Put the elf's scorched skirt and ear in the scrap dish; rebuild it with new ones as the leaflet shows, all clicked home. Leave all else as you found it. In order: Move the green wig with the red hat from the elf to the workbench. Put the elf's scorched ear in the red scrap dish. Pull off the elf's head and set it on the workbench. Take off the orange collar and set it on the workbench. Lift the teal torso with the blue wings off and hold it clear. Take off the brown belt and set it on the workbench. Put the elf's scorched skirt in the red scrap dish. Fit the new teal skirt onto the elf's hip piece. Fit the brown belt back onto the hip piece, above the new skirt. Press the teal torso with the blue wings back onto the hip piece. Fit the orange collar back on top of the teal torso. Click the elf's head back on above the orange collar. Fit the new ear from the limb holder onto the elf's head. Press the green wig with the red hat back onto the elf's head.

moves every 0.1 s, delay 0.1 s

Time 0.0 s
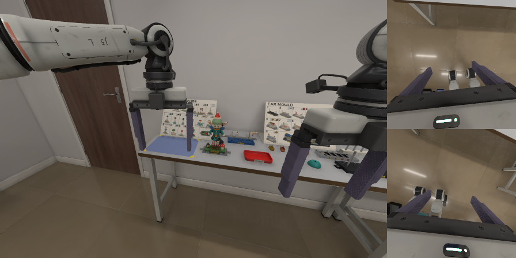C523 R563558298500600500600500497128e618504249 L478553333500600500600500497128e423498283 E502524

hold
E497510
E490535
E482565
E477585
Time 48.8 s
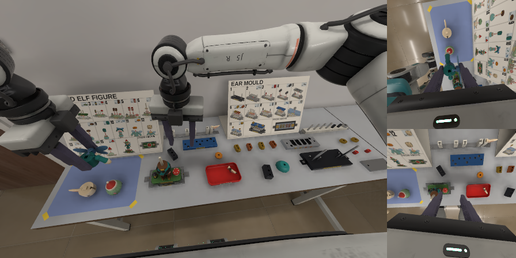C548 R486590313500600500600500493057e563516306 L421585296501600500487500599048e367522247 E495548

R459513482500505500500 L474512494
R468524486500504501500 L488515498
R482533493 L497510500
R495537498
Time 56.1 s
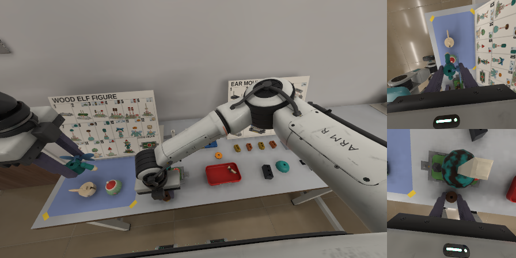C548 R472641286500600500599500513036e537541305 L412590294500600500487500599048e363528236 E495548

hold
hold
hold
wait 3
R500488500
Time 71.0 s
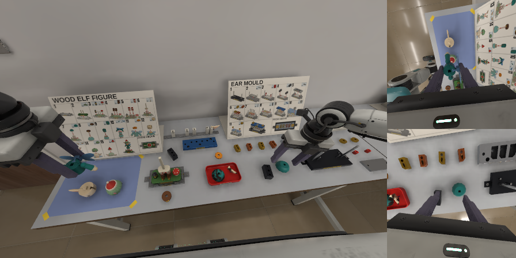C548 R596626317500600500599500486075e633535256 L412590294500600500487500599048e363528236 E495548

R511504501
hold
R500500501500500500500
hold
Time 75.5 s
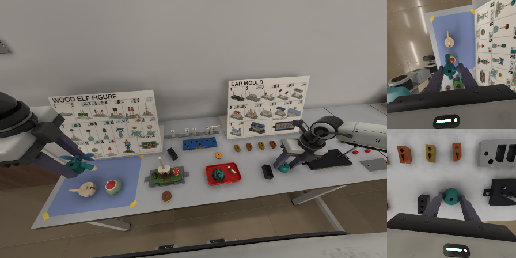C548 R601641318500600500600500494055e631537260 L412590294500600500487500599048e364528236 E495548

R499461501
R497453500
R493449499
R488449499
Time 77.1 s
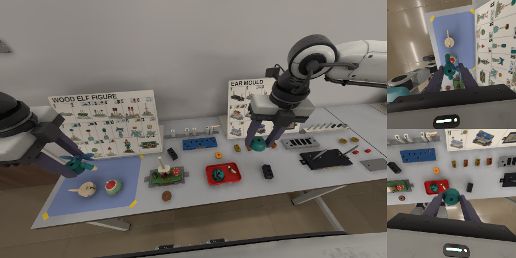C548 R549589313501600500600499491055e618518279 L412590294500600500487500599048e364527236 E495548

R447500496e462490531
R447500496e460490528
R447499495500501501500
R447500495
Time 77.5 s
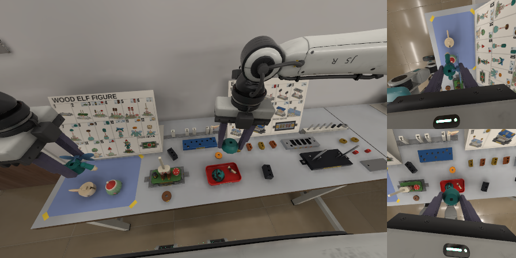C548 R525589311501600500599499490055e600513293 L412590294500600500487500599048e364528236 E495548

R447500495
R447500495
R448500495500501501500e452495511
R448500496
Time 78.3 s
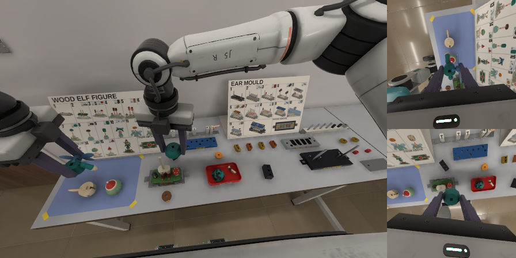C548 R479590306501600499599499487055e556511305 L412590294500600500487500599048e364527236 E495548

R472514498
R488517499
R498511501
R500504501500501501500
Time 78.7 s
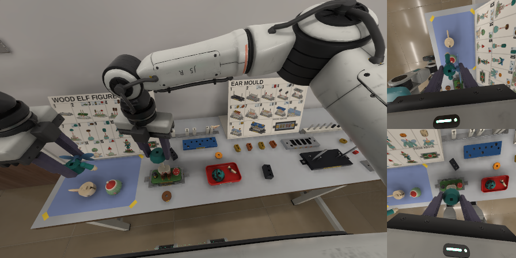C548 R469596305500600500599500487055e543515304 L412590294500600500487500599048e364527236 E495548

hold
hold
hold
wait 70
R500504501
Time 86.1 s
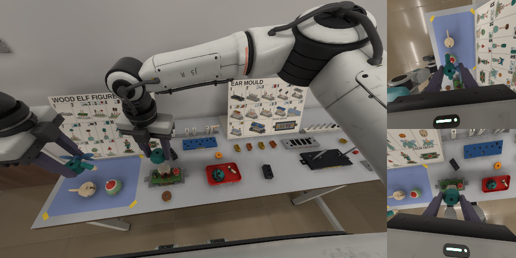C548 R469596306500600500599500487055e543516304 L412590294500600500487500599048e364527236 E495548

R500508501
R500508501
R500506500
R500504500
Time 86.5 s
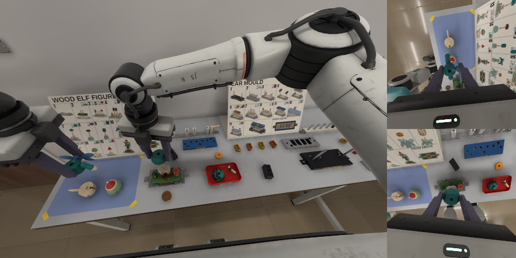C548 R469599306500600500599500487055e543517305 L412590294500600500487500599048e364527236 E495548

hold
hold
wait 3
R500509500
R500520500e496506501
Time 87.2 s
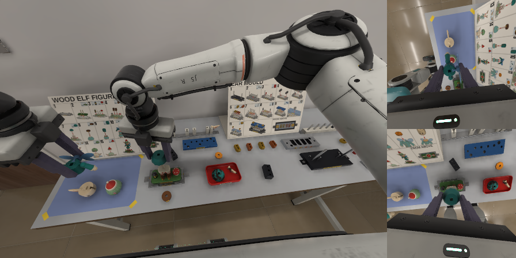C548 R469600306500600500599500487055e543518305 L412590294500600500487500599048e364527236 E495548

R500527500
R500529499
R500529500
R500525500
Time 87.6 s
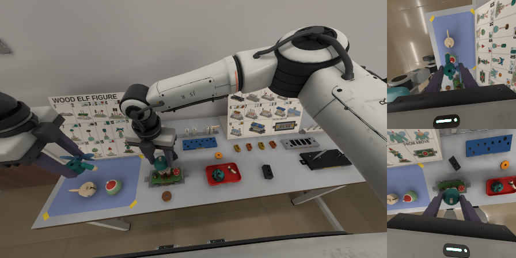C548 R469611306500600500599500487055e542522306 L412590294500600500487500599048e364528236 E495548

R500518500
R500512500500500500510
R500506500500500500509
hold
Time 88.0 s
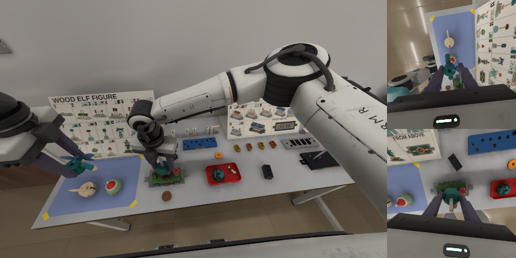C548 R469619306500600500599500486055e540527306 L412590294500600500487500599048e363528236 E495548

hold
hold
hold
hold
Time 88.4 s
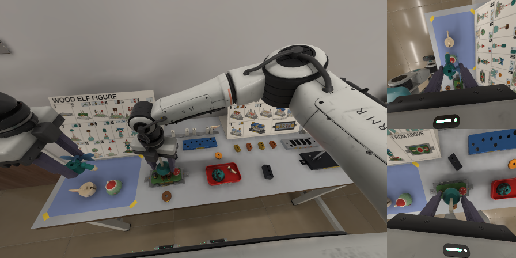C548 R469620306500600500599500486064e540528306 L412590294500600500487500599048e363528236 E495548

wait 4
R500491500
R500480500
R500470500
R500463500
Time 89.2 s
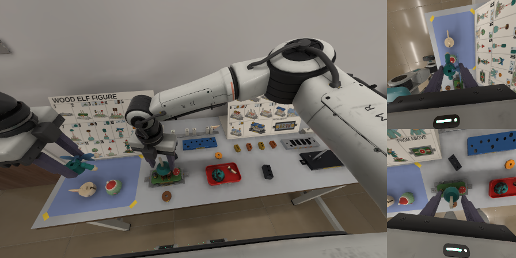C548 R469614306500600500599500486064e541525306 L412590294500600500487500599048e363528236 E495548

R499458500
R500458498500499500496
R501463490500496500500
R503471480500492499492
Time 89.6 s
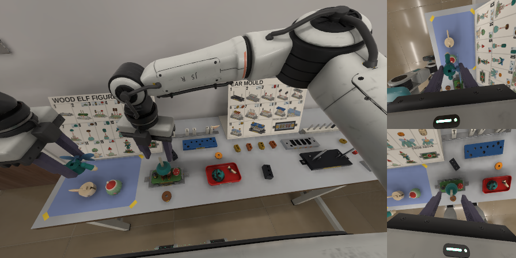C548 R469596305499600500599501488064e543517305 L412590294500600500487500599048e364528236 E495548

R504484470500488499500e502486496
R505498464500486500500e500492497
R504513466499487500500e498502500
R503525473499490500500
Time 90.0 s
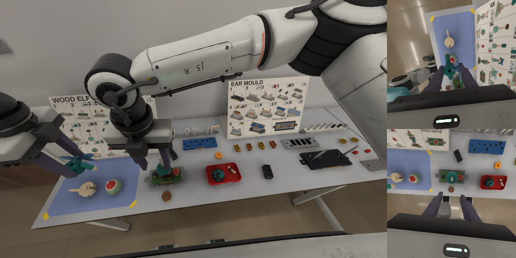C548 R471591292500600501600500506056e545511303 L412590294500600500487500599048e363527236 E495548

R502537485499494500500
R501545495
R500549499500500500500
R500549500
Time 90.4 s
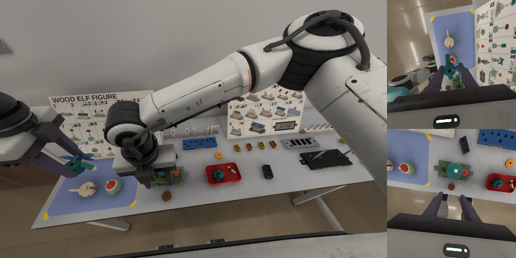C548 R472608286500600500599500513056e542517305 L412590294500600500487500599048e363528236 E495548

R500546500
R500542500
R500532500e494515500
R500522500
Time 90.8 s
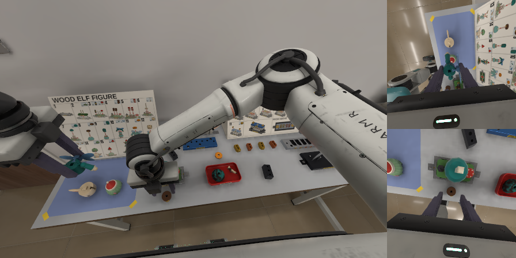C548 R472628286500600500599500513056e538529305 L412590294500600500487500599048e364528236 E495548

R500511500
hold
hold
hold
hold
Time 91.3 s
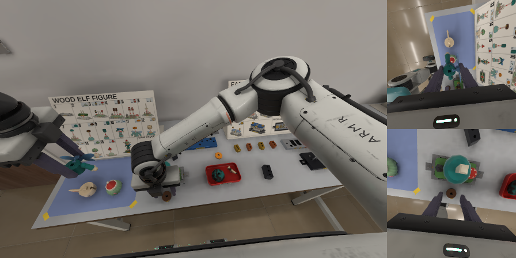C548 R472632286500600500599500513056e537532305 L412591294500600500487500599048e363528236 E495548

hold
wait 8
R500507499500499500500
R500514499500498500500
R500517499
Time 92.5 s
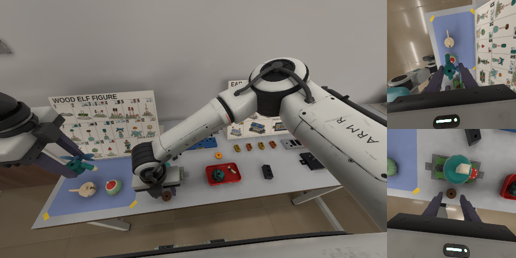C548 R472634286500600500599500514056e537532305 L412591294500600500487500599048e363528236 E495548

R500515499
R500513500
R500511500
hold
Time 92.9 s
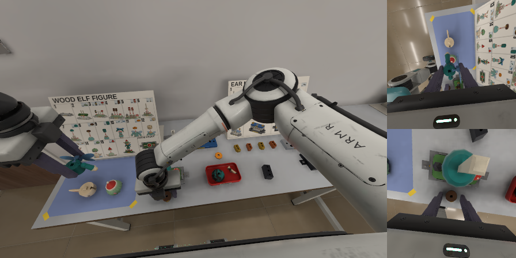C548 R472640286500600500599500515056e535537305 L412591294500600500487500599048e363528236 E495548

hold
R500500500
R500500500500500500460
R500500500500500500460
R500500500500500500460
hold
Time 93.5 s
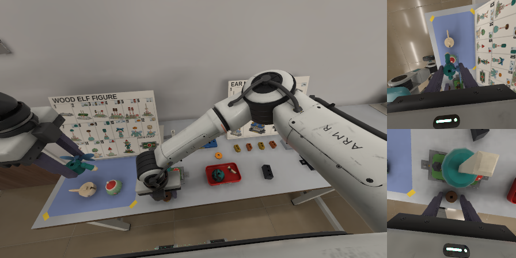C548 R472641286500600500599500515056e535538305 L412591294500600500487500599048e363528236 E495548

R500500500500500500460
R500500500500500500490
R500500500500500500490
R500500500500500500490
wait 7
R500488500
R500474500
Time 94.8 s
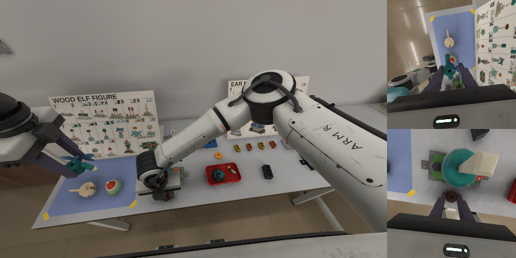C548 R472641286500600500599500515036e535538305 L412591294500600500487500599048e363528236 E495548

R500461500
R501453499
R500448500
R500447500
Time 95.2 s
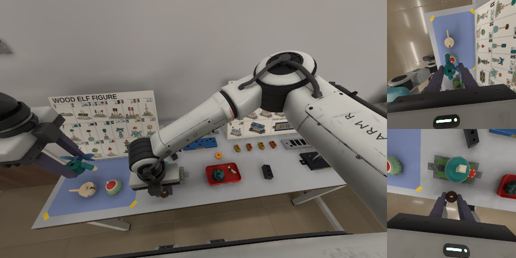C548 R472626286499600500599501515036e538528305 L412591294500600500487500599048e364528236 E495548

R500447500
R500448501e508472495
R500452507499501499500e507475494
R498459514500504499500
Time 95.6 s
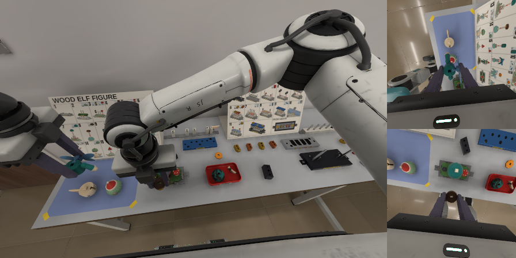C548 R472602286499600500599501515036e543516304 L412590294500600500487500599048e363528236 E495548

R496473525500511500500
R496488533500516500500
R496501535500517500500
R496509531500515500500
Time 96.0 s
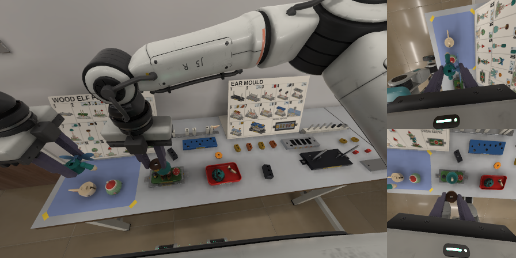C548 R471589296500600500600500500036e545510303 L412590294500600500487500599048e364527236 E495548

R497515521501509500500
R499518510
R499512503501500501500
R500504501
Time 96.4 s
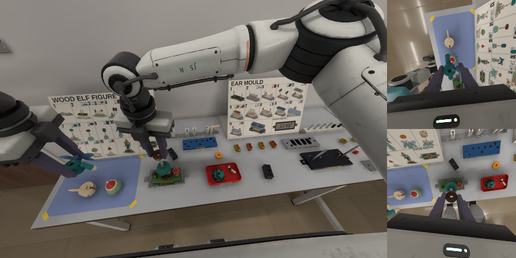C548 R469595306500600500599500486036e543514304 L412590294500600500487500599048e364527236 E495548

hold
R500500500
hold
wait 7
R500504500500499500500
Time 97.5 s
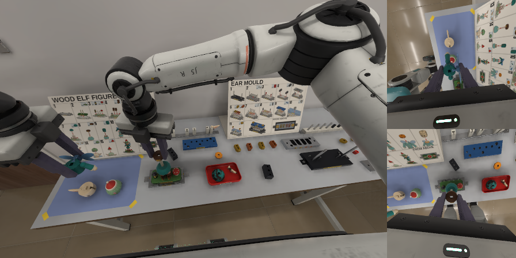C548 R469596306500600500599500486036e543515304 L412590294500600500487500599048e364527236 E495548

R500507500500498500500
R500508500
R500506500
R500504500
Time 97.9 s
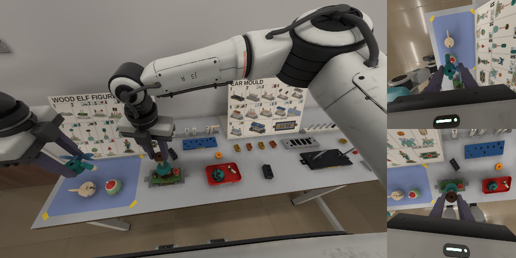C548 R469599306500600500599500488036e543516305 L412590294500600500487500599048e364527236 E495548

hold
hold
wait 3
R500510500
R500521500
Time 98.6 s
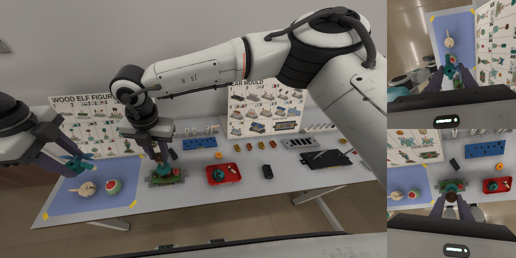C548 R469599306500600500599500488036e543517305 L412590294500600500487500599048e364527236 E495548

R500526500
R500525500
R500520500
R500514499500500500510
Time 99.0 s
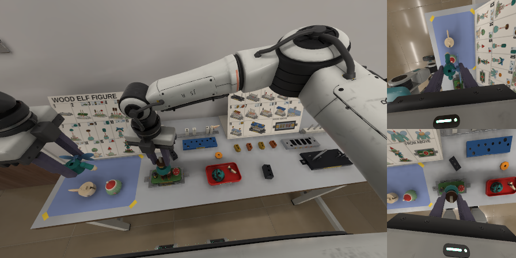C548 R469609306500600500599500488036e542522306 L412590294500600500487500599048e364527236 E495548

R500507500
hold
hold
hold
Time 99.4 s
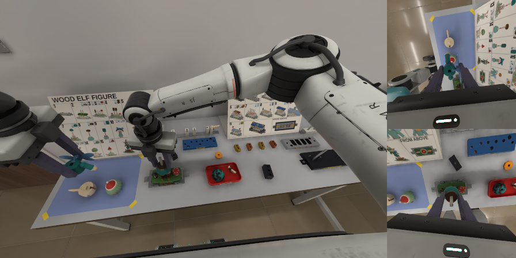C548 R469613306500600500599500488046e541524306 L412590294500600500487500599048e364527236 E495548

hold
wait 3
R500488500e502491499
R500475500e504484498
R500462500e505480497
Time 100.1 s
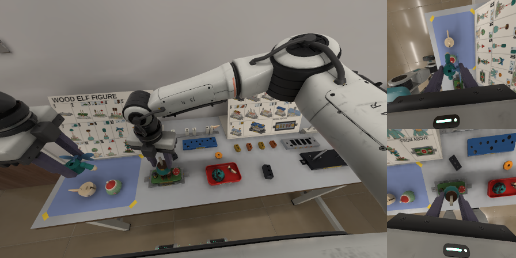C548 R469611306500600500599500488046e542523306 L412590294500600500487500599048e364527236 E495548

R503456501e507477496 L501498500
R513460505500499500500 L506490501
R524470510500497500505 L514483503
R535483516500496500500 L530486507e510483526
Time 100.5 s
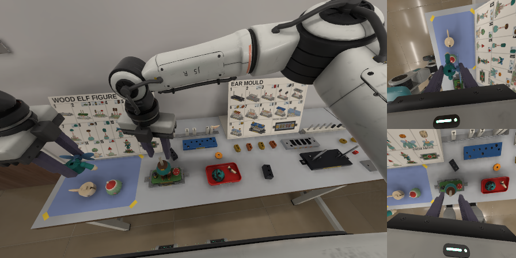C548 R472594307499600500599501489046e546514304 L413589294500600500487500599048e364527237 E495548

R543495519499495499509 L544493511e516479538
R546500520499494499500 L551498513e522481545
R546501520500494499500 L553500513e526484545
R545501520500495499500 L553500512e529486543
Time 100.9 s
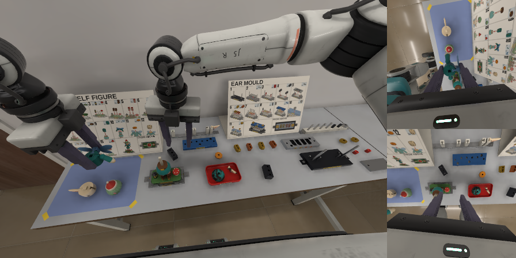C548 R489590314499600500600501496055e563512305 L429584298499600500487500599048e370519252 E495548

R545501520500495499500 L553499512e533487541
R544504519500494500500 L553500513e536489539
R544509519500494500500 L552502513e538492536
R542517518500494499500 L546508512e536497531
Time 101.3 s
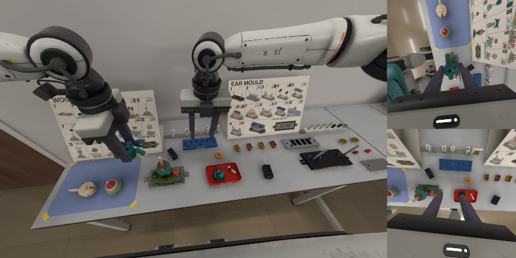C548 R508590323499600500600501505055e580514303 L453585304499600500487500599048e385513271 E495548

R537525517500494499500 L538516510e531503525
R530533514 L522521505
R524540510 L507521502
R515544507 L500513500
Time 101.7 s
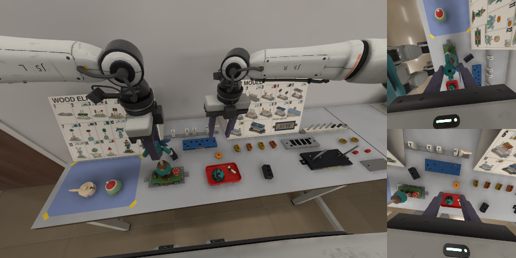C548 R524601330500600500599501513055e592521300 L469591307499600500487500599048e399513283 E495548

R508547504
R504546502e496519504 L499500500
R501542501
R500532500
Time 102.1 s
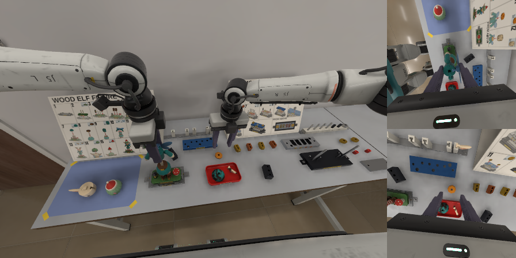C548 R529621332500600499599500512055e593530301 L469594308500600500487500599048e399515283 E495548

R500522499
R500511500
hold
hold
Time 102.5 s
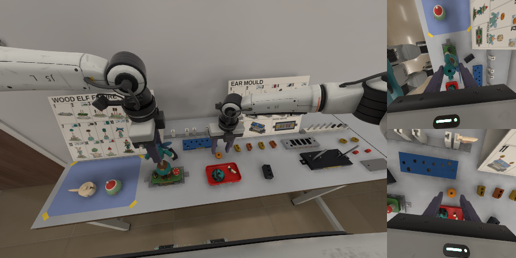C548 R529632332500600500599500512055e591535302 L469594308500600500487500599048e399515283 E495548

hold
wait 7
L500503500500499500500
L500506500
L500508500
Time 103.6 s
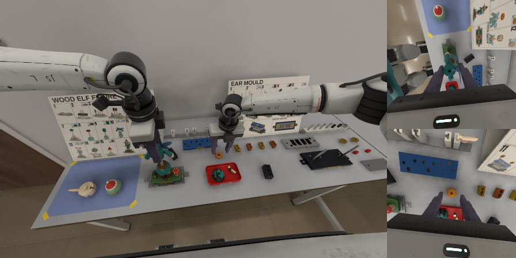C548 R529631332500600500599500512055e591535302 L469594308500600500487500599048e399515283 E495548

L500506500
L500503500
L500501500
hold
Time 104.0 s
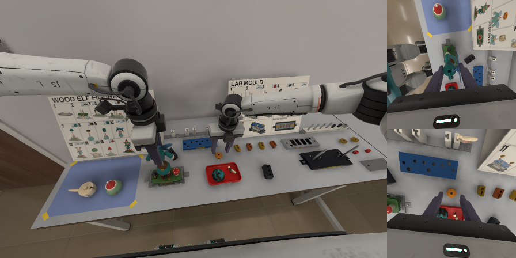C548 R529632332500600500599500512055e592535302 L469597308500600500486500599048e399517284 E495548

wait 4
L500500500
hold
hold
hold
R500502500500499500500 L500501500
R500511500 L500509500
R500520500500499500500 L500517500
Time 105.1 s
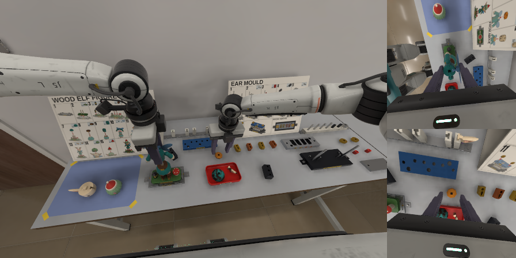C548 R529632333500600500599500513055e591535302 L469598308500600500486500599048e399517284 E495548

R500522500500499500500 L500521500
R500517500500499500460 L500520500
R499509500500499500460 L500516500
R500503500500500500460 L500511500500500500510
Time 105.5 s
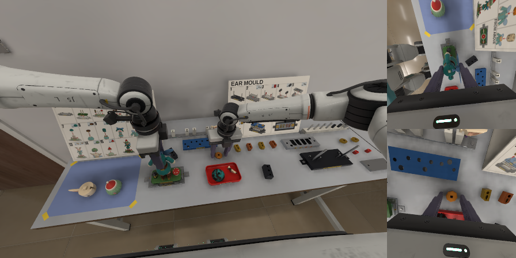C548 R529641332500600500599500514055e590540302 L469606308500600500486500599048e399521285 E495548

R500500500500500500460 L500506500500500500509
R500500500500500500490
R500500500500500500490
R500500500500500500490
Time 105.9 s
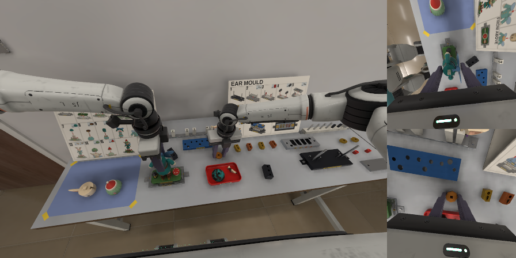C548 R529641332500600500599500515037e589540302 L469609308500600500486500599058e399523286 E495548

hold
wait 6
R500488500 L500492500
R500475501 L500482500e499488497
R500463501 L500472499e498483495
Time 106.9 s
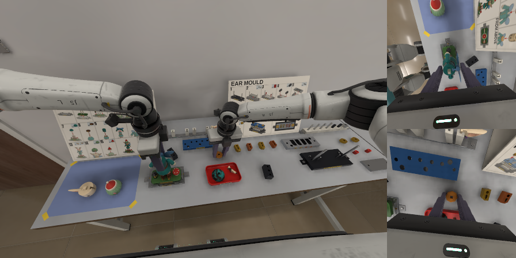C548 R529637332500600500599500514037e590539302 L469606308500600500486500599057e399522285 E495548

R500455499500500500500 L498467499500500500503e496483493
R500450499 L487467497
R498449499 L474472495500500500506
R493450497e499473497 L462484492
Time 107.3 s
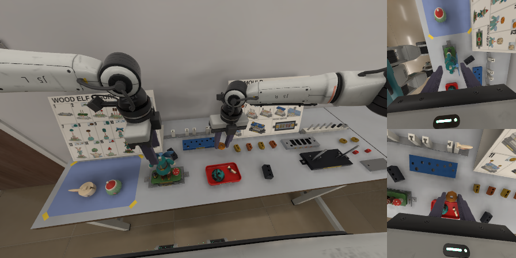C548 R529618332500600500599500514037e593530300 L465593307500600500486500599063e396515282 E495548

R487452494 L454495490500500500503
R479456491 L451500489
R471462487 L451500490499500501504
R463472484 L451500490
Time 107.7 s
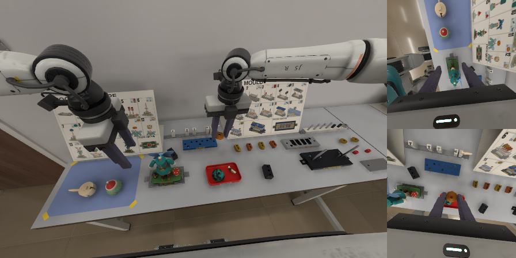C548 R522597329500600500599500514037e592520300 L445590303501600501487499599071e381517268 E495548

R458481482 L451500489e473509459
R455489481500501500500 L451501489e476511458
R454494479 L452502490e479513458
R453498479 L452505490
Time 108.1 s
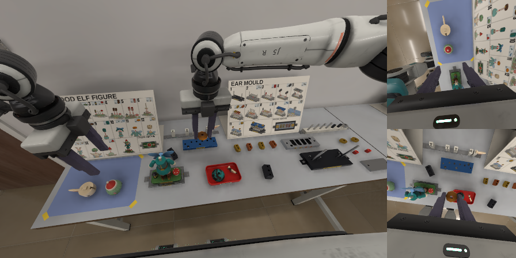C548 R504590321501600500599499514037e578514303 L424590298501600500487500599070e369522250 E495548

R453500480 L453509490500501500500
R453501479499500501500e457498502 L455517490
R453501479e457497499 L459525492500500501500
R456504481 L466533493
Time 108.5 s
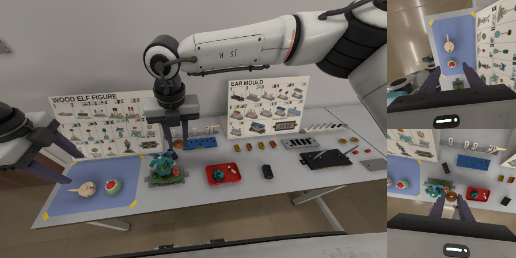C548 R483589312501600499599499513037e559513305 L404596293501600500487500599070e363529232 E495548

R462509484 L474539494
R476515490 L483543497
R490517496 L490542498
R498512499 L496533499
